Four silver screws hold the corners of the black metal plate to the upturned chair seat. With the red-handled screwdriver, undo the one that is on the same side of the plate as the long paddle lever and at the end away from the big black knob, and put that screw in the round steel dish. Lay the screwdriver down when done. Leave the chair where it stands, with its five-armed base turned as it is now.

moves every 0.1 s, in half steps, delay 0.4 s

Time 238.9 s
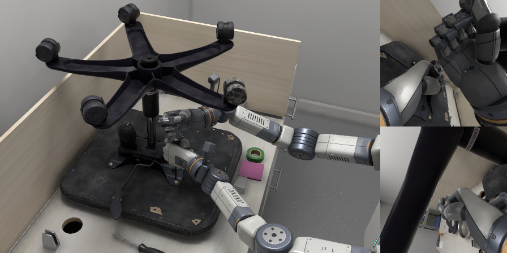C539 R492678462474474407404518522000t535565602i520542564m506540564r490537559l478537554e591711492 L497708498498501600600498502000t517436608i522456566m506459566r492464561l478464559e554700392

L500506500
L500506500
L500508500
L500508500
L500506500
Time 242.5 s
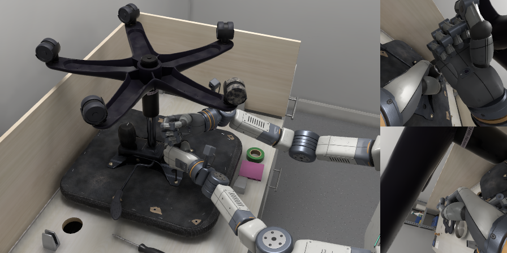C539 R493683462474478406404515523000t535565602i520542564m506540564r490537559l479537554e592713491 L498710497499501600600499501000t517436609i521456566m506459566r492464561l478464559e554703392

hold
L495504503501496494500
R497540505 L493506504504496491500
L493508504507494487500
R496542507 L493510504508494485500
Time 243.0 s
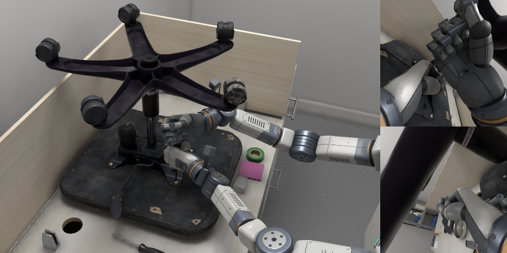C539 R493683462474479406404514523000t535565602i520542564m506540564r490537559l479537554e592713492 L498710497499501600600499501000t517436609i521456566m506459566r492464561l478464559e554703392

Lt503485489i499503497m499501498r498498497
L499512506i498503497m498501497r497498497
L499512506t504485489m498501495r497498497
Li498502497m499501494r498498498l501500497
L497512505507494489500i499502496m500500493r499497499
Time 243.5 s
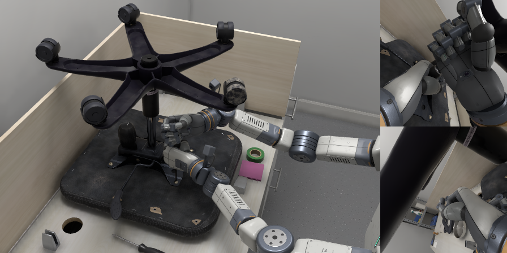C539 R493683461476480405403512522000t535565602i520542564m506540564r490537559l479537554e591713491 L497710497496499600600495504000t517436609i521456566m506459566r492464561l478464559e555702393

L485510503509470488500m501500493r501496499
L475512500510444486500e523512551
L472514495508434485500e539528569
L473518493504434484500t502484488i501501495m500498497r501496501e555522588
L479520493504440483500i502500495m500497498r502495503e562506593
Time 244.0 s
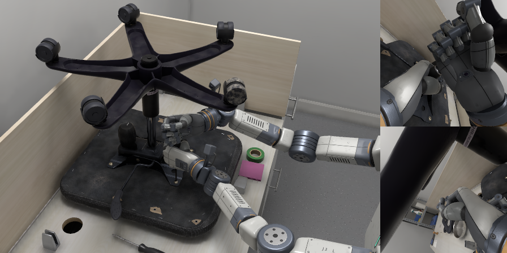C539 R493683462477480405403512521000t535565602i520542564m506540564r490537559l479537554e591712491 L495709497487498599599496513000t517436609i520457566m505460565r489465559l477464558e555701395

L489520495506460485500i502500495m500496500l501499497e547500567
L496518499507480487500t502484488r501495502e528498538
Lt502484489m501497499r500496499e516500520
Li499499495m501497498r499498497
hold
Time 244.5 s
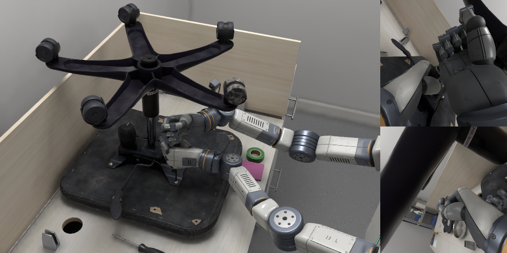C539 R493683462477480405403511521000t535565602i520542564m506540564r490537559l479537554e591712491 L488710494445499584584495555000t517437609i521458567m505461565r491465562l478465559e564705409

hold
L501512504510500492500m499499497r498499494
L504508507511510498500t503484489m499498496r498500494
L506504508510514500500i499499495r497500494
L504504507512514503500m499499495r498500493
L502504507t502484489m500499495
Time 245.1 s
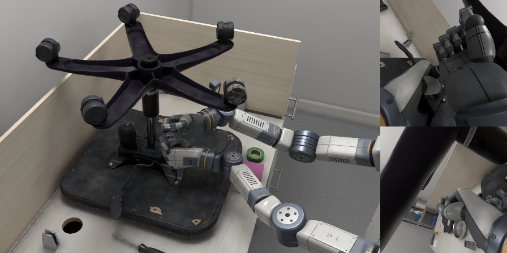C539 R493683462477480405403512521000t535565602i520542564m506540564r490537559l479537554e591712491 L488710494444499583583495556000t517437610i521458567m506460566r491463563l478465559e565705411

L499506506509504498500r501499493
L499506506509502498500
hold
hold
L499504506512502501500
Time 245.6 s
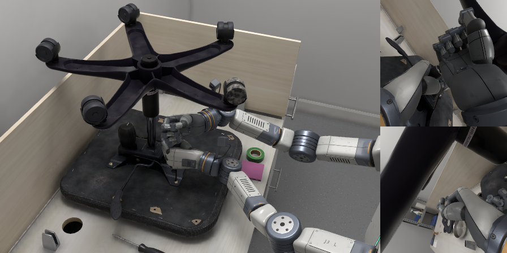C539 R493683462476480405403512522000t535565602i520542564m506540564r490537559l479537554e591713491 L490709495453495588588498547000t516437611i520458567m505461565r489465561l478465559e563707406

L499502506516502502500
L499502506518502502500
L498500508518504502500
L500500508518504502500
hold
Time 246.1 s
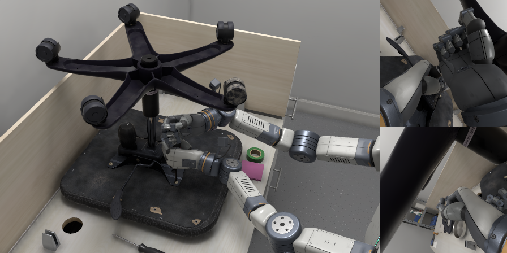C539 R493683462476480405403513522000t535565602i520542564m506540564r490537559l479537554e591713491 L490709495453494588588498547000t516438611i520458567m505461565r490465561l478465559e563707407

hold
L502506511509510498500
L503510513499516494500
L505512512496520493500
L508512510494524492500
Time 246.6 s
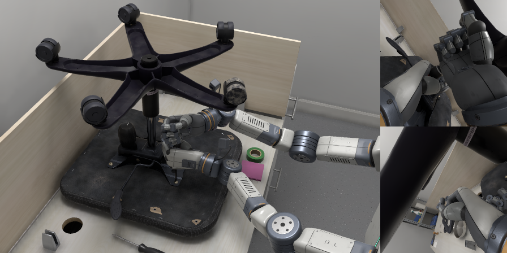C539 R493683461476480405403512522000t535565602i520542564m506540564r490537559l479537554e591713491 L490709494452492588588498548000t516438611i520458567m505461565r490465561l477466558e563707407

L511510507496528493500
L511510505498532493500
L511510505498532493500t503485490i501502496m501499498r501498496
L509510504498528493500t504485490i501502496m501499497r501499495
L505510503497518495500i501502496m502500496r501499493
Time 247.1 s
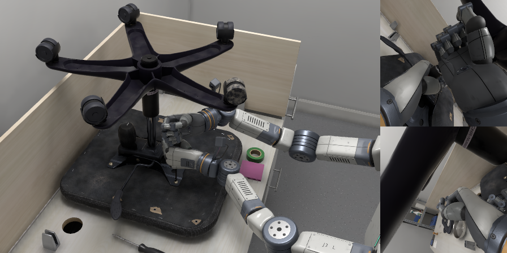C539 R493683462475480405403512522000t535565602i520542564m506540564r490537559l479537554e591713491 L491710496463500593593498537000t516437611i520457567m505460565r490464562l478465560e560706402

Lt503485489m501500494l501500497
hold
Lt502485489i499502497m500500494r500500493
hold
R493542502e507520489 Lt502485489i498503497m499501498r499500493e497490497
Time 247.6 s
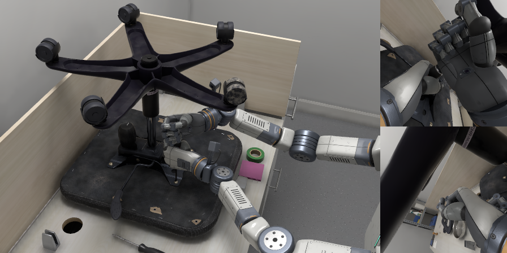C539 R493683462475480405404513523000t535565602i520542564m506540564r490537559l479537554e592713492 L495710497484501599599498516000t518437611i522456566m506459566r491463564l478466559e557707396

Re507516487 Lm498502497e500486498
Re510512486 Lt502485489m498502496r499500493l501500497e504486501
Re510506484 L500510502i499504498m498502495r499500493e507486504
Re511502482 Lt502485489m500501494e509482504
Re511500482 Lm501500494r500500493e509480506
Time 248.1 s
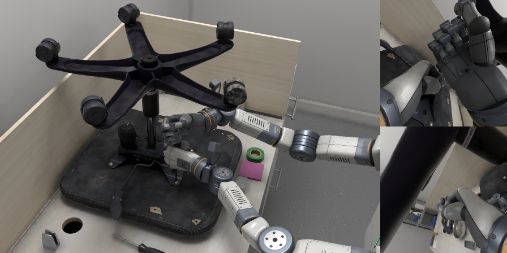C539 R493683462475480405404513523000t535565602i520542564m506540564r490537559l479537554e592712491 L495710497484501599599499516000t517437611i521456566m505459566r490463564l478466559e557706396

Re509500482 Le511482507
Re509500482 L500510502e511482507
Re506502483 Le509484506
hold
Re505512487 Le501490502
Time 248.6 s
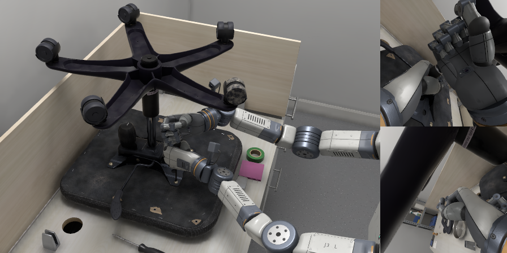C539 R493683462475480405404514523000t535565602i520542564m506540564r490537559l479537554e593707490 L495710497484501599599499516000t516437611i520456567m505460565r490463564l479467558e560702398

hold
hold
hold
R499542504 L499510506495500488500
R501542502 L499512506494500484500
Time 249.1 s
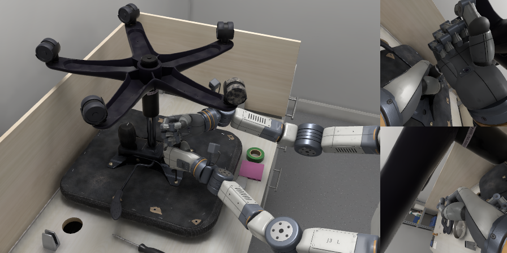C539 R493683462474480405404514524000t535565602i520542564m506540564r490537559l479537554e593705489 L495710497485500599599499515000t516437611i520456567m505460565r490463564l479467558e561701398

R502540500 L501512504495498480500
R502540500 L503512505493498480500t504485489i501502496m501499498
Li501501495m502499497r501500493
Lt503484489i502500495m502498496
Li501500495m501499495
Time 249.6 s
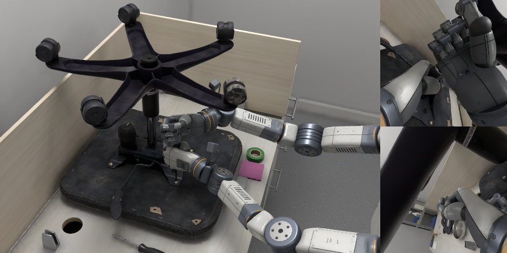C539 R493683461474481405404514523000t535565602i520542564m506540564r490537559l479537554e593704489 L495710497485501599599495515000t516437611i520457567m505460565r490463564l479466559e561700398

Lt501484489i500500495m500499494
Lt500484489i499500495m499500493r499500493
L518510521485502503500
L516510520486498505500
L510510519486488505500
